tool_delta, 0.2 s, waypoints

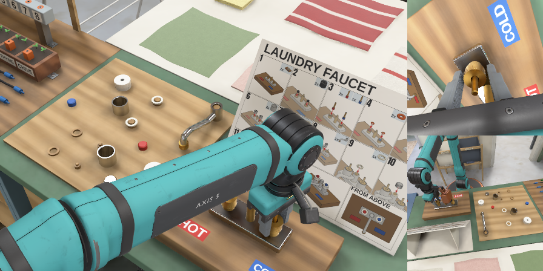R 135 782 521, 0 100 0, -79 0 -62, 38. Camera 873, 0 72 69, 100 0 0

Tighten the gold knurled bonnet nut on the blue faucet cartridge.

R500500499499499429500
